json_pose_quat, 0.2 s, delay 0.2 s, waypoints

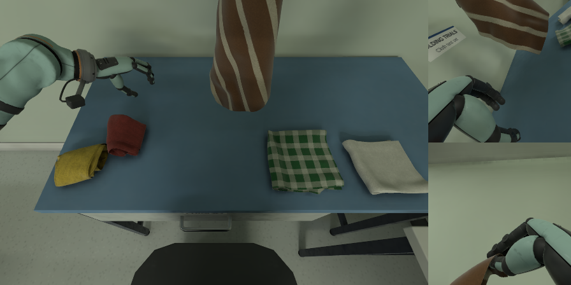R 548 -69 1421, 58 69 -42, 27 32 91, 0, tips 11 34 104, 18 41 105, 5 41 105. L 546 184 943, 20 -29 -94, -54 77 -35, 40, tips 13 -13 104, 18 -65 105, 4 -66 105. Base. Head 0 48. Camera 167 1 1297, 52 0 -86, 0 -100 0
{"right": {"position": [0.548, -0.069, 1.421], "rotation": [0.184, 0.289, 0.793, 0.504], "gripper": 0.000, "thumb": [0.011, 0.034, 0.104], "index": [0.018, 0.041, 0.105], "middle": [0.005, 0.041, 0.105]}, "left": {"position": [0.546, 0.184, 0.943], "rotation": [0.054, -0.295, 0.939, -0.169], "gripper": 0.040, "thumb": [0.013, -0.013, 0.104], "index": [0.018, -0.065, 0.105], "middle": [0.004, -0.066, 0.105]}, "base": [0.000, 0.000, 0.000], "head": [0.000, 0.839]}

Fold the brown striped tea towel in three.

{"right": {"position": [0.549, -0.069, 1.421], "thumb": [0.017, 0.066, 0.086], "index": [0.015, 0.020, 0.093], "middle": [0.004, 0.030, 0.099]}, "left": {"position": [0.547, 0.184, 0.943], "rotation": [0.052, -0.294, 0.940, -0.168], "gripper": 0.041, "index": [0.018, -0.066, 0.105]}, "base": [0.000, 0.001, 0.000], "head": [-0.009, 0.837]}
